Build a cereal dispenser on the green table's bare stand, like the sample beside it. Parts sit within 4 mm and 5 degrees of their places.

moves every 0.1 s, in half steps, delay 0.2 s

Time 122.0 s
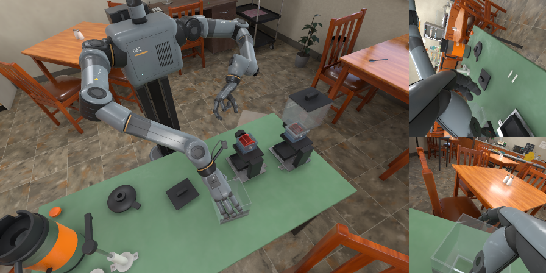C550 R510674322532594511528502404096t517476617i530614619m506617619r481617615e406599369 L518659413526583451589500546071t517497624i528410625m506410624r487460566e540613531

Rt500505503i500501499m500494503r501495503
Rm500495502r500496503
Rt500502500m500495501r500501500
Rt500502501m500495501r500501499
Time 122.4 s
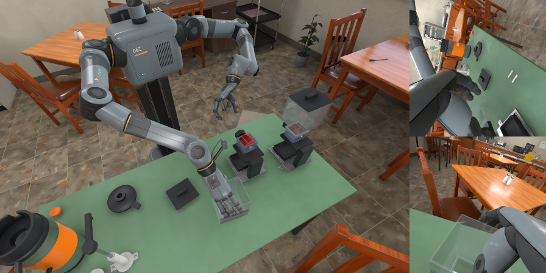C550 R510674322532594511528501404096t517478617i530611621m506610623r481612618e406599369 L518659413526583451589500546071t517497624i528410625m506410624r487460566e540613531

Rt500505503m500499500
Rt500504502
Rm500499500
Rt500508502i500496502m500495501r500499500
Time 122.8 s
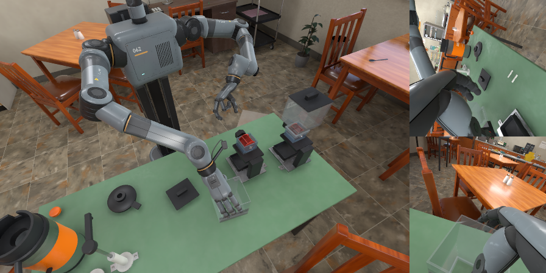C550 R510674322532594511528502404096t517482619i530612620m506605625r482611619e406599369 L518659413526583451589500546071t517497624i528410625m506410624r487460566e540613531

R499500498t500515504i500492503m500492501
Rt500518504i499489503m500490501r500498501
Rt499516503m500489501
Ri500493502
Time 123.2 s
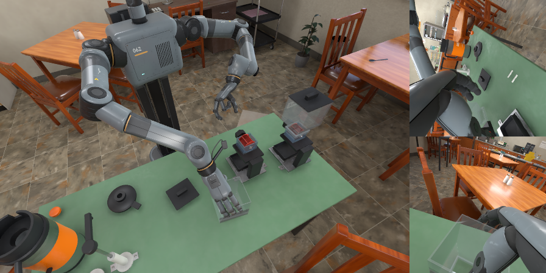C550 R510674322532594511528502404096t517486621i529609621m506607624r482610619e406599369 L518659413526583451589500546071t517497624i528410625m506410624r487460566e540613531

Ri500494502m500489501r500499501
Ri500494502r500498501
Ri500493502m500488501
hold
R500490500
R500472500
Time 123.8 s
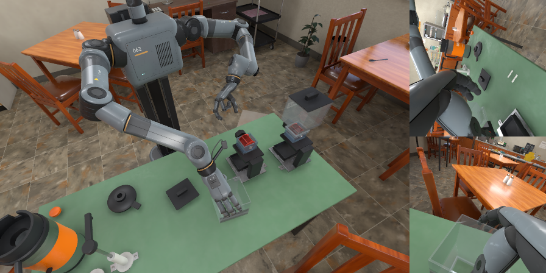C550 R510674322532594511528502404096t517488621i529607622m506606624r482609620e406599369 L518659413526583451589500546071t517497624i528410625m506410624r487460566e540613531

R502446506
R503422514500498500500
R510406528e489444497 Le500500500
R518400547500496500500e494440500
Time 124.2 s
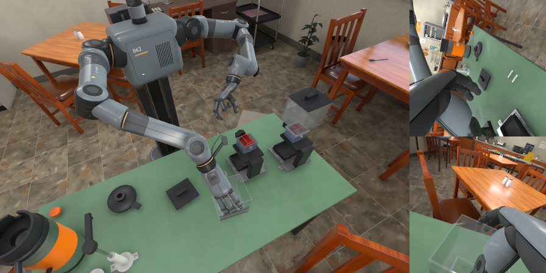C550 R510669322532594511528502404096t517488621i529607622m506606624r482609620e405596368 L518659413526583451589500546071t517497624i528410625m506410624r487460566e540613531

R524400558e501442504
R524400559500496500500
R525400561500494500500t501513503i500494502r500498501
R523404562501494502500
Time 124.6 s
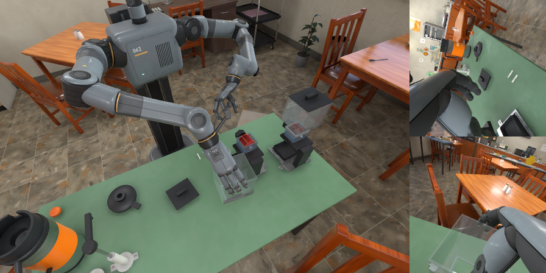C550 R514646333532594511530501405096t516488621i529607622m506606624r482609620e403584368 L518659413526583451589500546071t517497624i528410625m506410624r487460566e540613531

R527406567500494500500e513450515
R529412573500494500500
R534424582500494500500
R537442591498494501500
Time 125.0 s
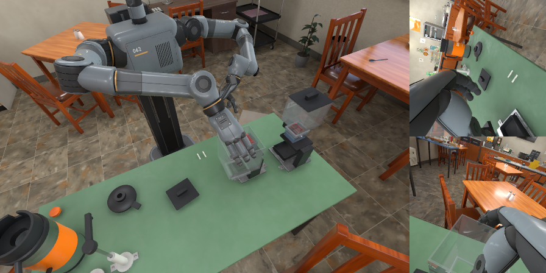C550 R520626346531594513534501406096t517487621i529607622m506606624r482608620e404574370 L518659413526583451589500546071t517497624i528410625m506410624r487460566e540613531

R539462599498492501500e539474523
R541480604500492500500e546480525
R539502599500492500500e546490523
R534522582500494500500
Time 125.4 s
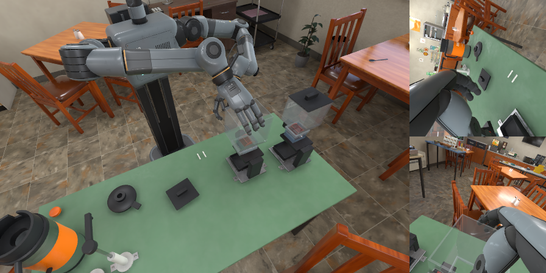C550 R528615366530594513539500408096t517488621i529607622m506606624r482608620e411567375 L518659413526583451589500546071t517497624i528410625m506410624r487460566e540613531

R522536554500496500500
R508540523
R499532504
Rt499513503i500493502m500488502r500498501
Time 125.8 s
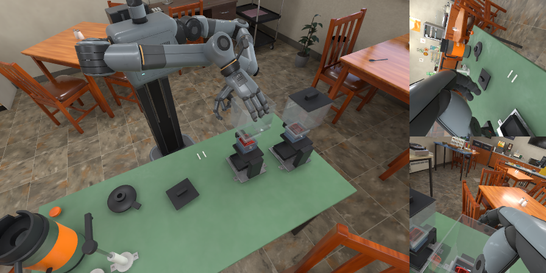C550 R535620382529595514543500410096t518488621i529607622m506606624r482608620e419567378 L518659414526583451589500546071t517497624i528410625m506410624r487460566e540613531

hold
hold
R501498502t499513502i501494502r500497501
R501502497i501494502r500497501
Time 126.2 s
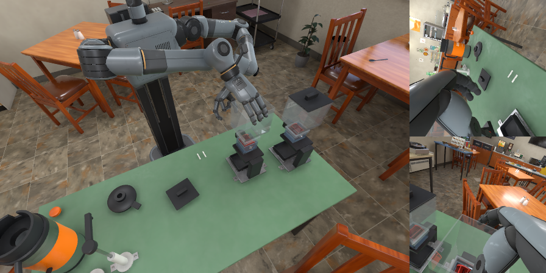C550 R534623382529594514543500410096t517487621i529607622m506606625r482608620e420569378 L518659413526583451589500546071t517497624i528410625m506410624r487460566e540613531

R502510493503498501500t498513502i501493502m500487501r500497501
R500520494i501492502m500486501r500497501
R499528496t498511502i500491503
R500528500i501491503r500496501
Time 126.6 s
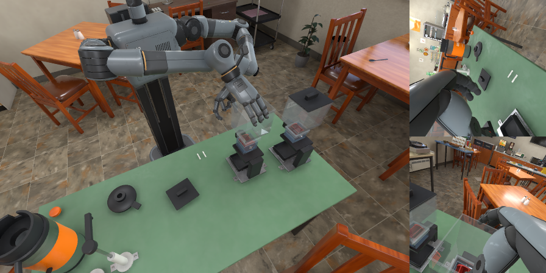C550 R535625381529594516543502410096t518488622i529609621m506607625r482609620e420570378 L518659413526583451589500546071t517497624i528410625m506410624r487460566e540613531

R501522502t497511502i501491503r500496501
R498524501i501491503r500497501
Ri501491503r500498501e503502501
Ri501491503
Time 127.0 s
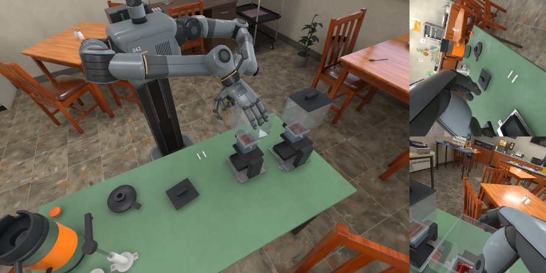C550 R535628381530594515543501410096t518488622i529609621m506607625r482608620e421572377 L517658414526583451589500546071t517497624i528410625m506410624r487460566e540613531

Rt496511502i501491503
Ri501491503r500497501
R498520501i501491503
R498516501i501491503
R498514501i501491503r500497501
R494514502t495511502i501491503
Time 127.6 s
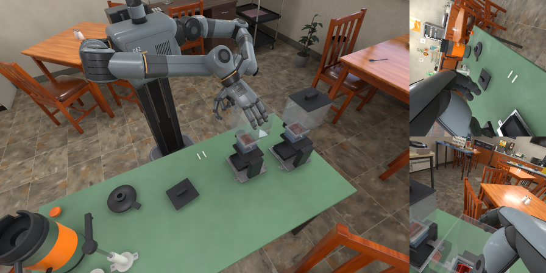C550 R535628381530594515543501410096t518488622i529609622m506607625r482609620e421571378 L517659414526583451589500546071t517497624i528410625m506410624r487460566e540613531

R492514503i501491503
Ri501491503
R494514500i501491503
Rt497511502i501491502
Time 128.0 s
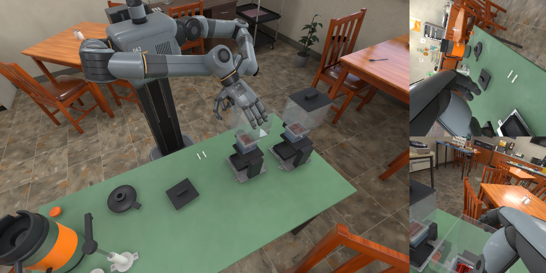C550 R535628381530594515543501410096t517487622i529609622m506607625r482609620e420571377 L518659414526583451589500546071t517497624i528410625m506410624r487460566e540613531

Ri501491502
Ri501491502
Ri501492503
R498512501i501492503m500485502
R498506501i501492503
R496500501i501491503
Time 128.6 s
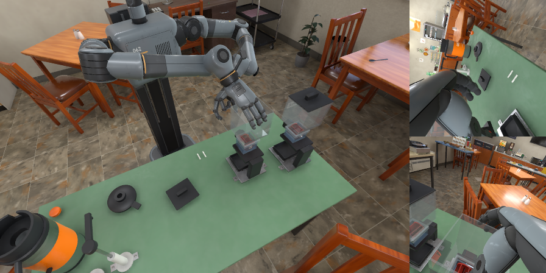C550 R534628381530594515543501410096t517487622i529608621m506607625r482609620e420571377 L517659414526583451589500546071t517497624i528410625m506410624r487460566e540613531

R498496501i501491503
R500488500i501492502
Ri501492502
Rt499512502i501492502
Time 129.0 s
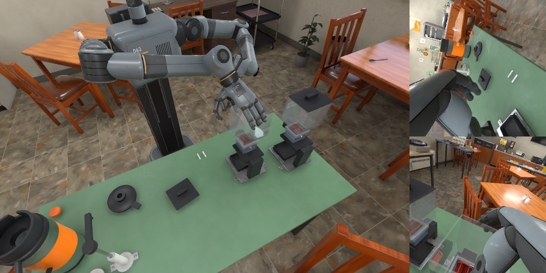C550 R534628381529594516543502410096t516487621i529608622m506606625r482609620e420571377 L518659413526583451589500546071t517497624i528410625m506410624r487460566e540613531

Ri501492502r500497501
R501498502i501492502r499497501
R501500502t500511502i501492502r499497501 L501500502
R501506502i501492502r499497501
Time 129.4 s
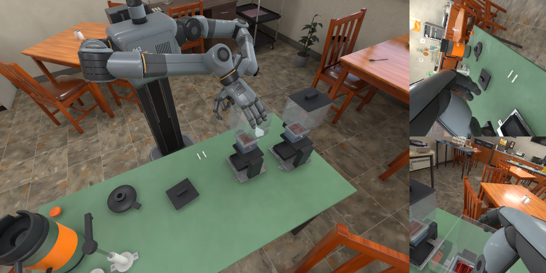C550 R534627381529594516543502410096t516487621i529608622m506606625r482609620e420571377 L518659413526583451589500546071t517497624i528410625m506410624r487460566e540613531

R498512501i501492502r499497501 L498500501
R497514499i501492502r499497501
R497516499501500502500t498511502i501492503r499498501
Ri501492503r499498501
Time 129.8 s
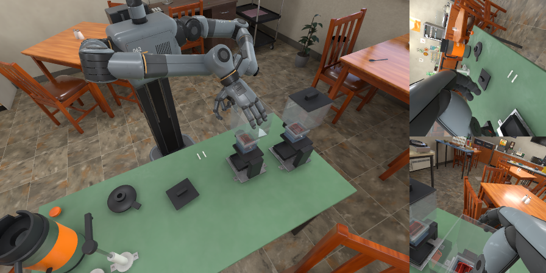C550 R534628381529594515543501410096t517487622i529608621m506607625r482609620e420571377 L518659414526583451589500546071t517497624i528410625m506410624r487460566e540613531

Rt497511502i501491503r499497501
Rt497511502i501491503r499496501
Ri501491503r499497501
Ri501491502r499498501
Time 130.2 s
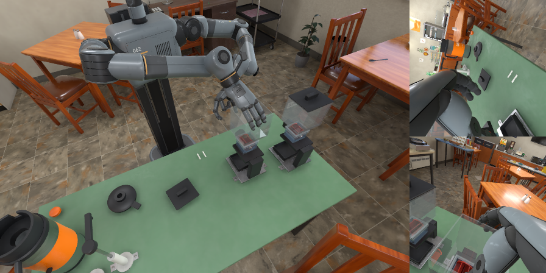C550 R534629381528595515543502410096t517488622i529608622m506607625r482609620e420572377 L517659414526583451589500546071t517497624i528410625m506410624r487460566e540613531

Ri501491502r499498501
R500500500t499506501i501496501m500493501r500499500
R500502500t501500500i500501500m500499500r500499500
Rt500499500i500501500m500501500r500500499
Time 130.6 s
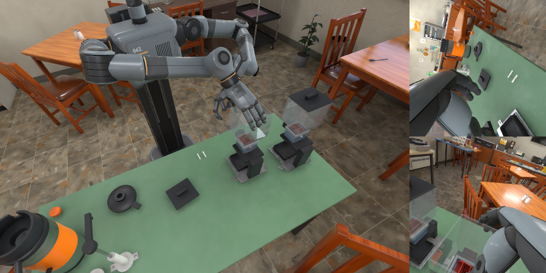C550 R534630381528595515543502410096t517487621i529608622m506606625r482609620e420572377 L518659414526583451589500546071t517497624i528410625m506410624r487460566e540613531

R498500501t500498500i500502499m500501499r500501499
Rt500499500i500502499m500502499r500503499
Rt500499500i500503498m500503498r500504498
R497492499t500493497i501509494m500509494r499508495
R495480497t500485492i502514490m500512492r499513491
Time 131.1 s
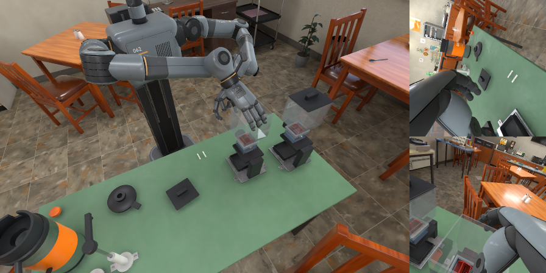C550 R534630381528595516543502410096t517484621i530610621m506609624r482610619e420572377 L518659414526583451589500546071t517497624i528410625m506410624r487460566e540613531

R492464496i502514490m500512492r499509493
R488444496t500493495i501508494m500506495r499507495e486468503
R486436496t500499499i500501499m500502498r500501499e484464503
R488442496i500498502r500500501e484472503
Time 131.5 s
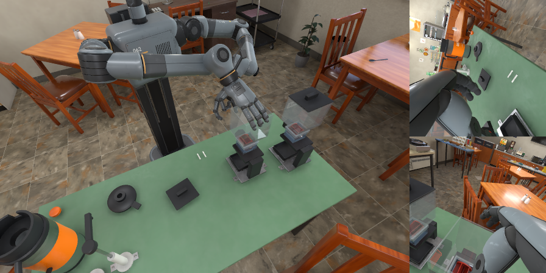C550 R533626381528595516543502410096t517472615i531623612m506620617r480621612e419571377 L518659414526583451589500546071t517497624i528410625m506410624r487460566e540613531

R492464496t500501501i500496503 L500500500
R497484497i500496503r500499501
hold
R500500500
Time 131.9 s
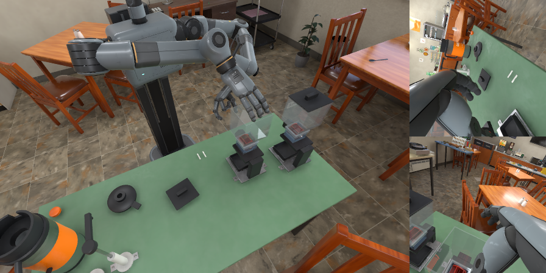C550 R531615380529595516543502410096t517471614i531624611m506622615r480623611e416565377 L517659414526583451589500546071t517497624i528410625m506410624r487460566e540613531

hold
Ri500499501
Rt500504502i500496504m500498502r501491503
Rt500509505i499492507m500493506r504458504
Rt500514506i498487508m500488508r506426481
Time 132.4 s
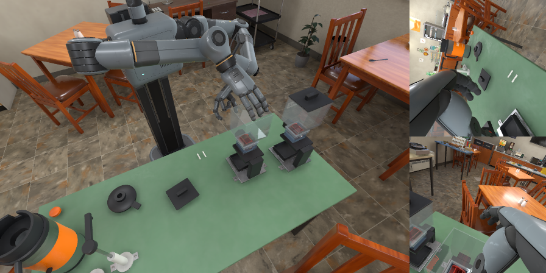C550 R531614380528595516543502410096t517471614i531620614m506622615r480622612e416565377 L518659413526583451589500546071t517497624i528410625m506410624r487460566e540613531

Rt500513506i499489506m500487508r505431457
Ri499492504r503461455
Rr500489474
hold
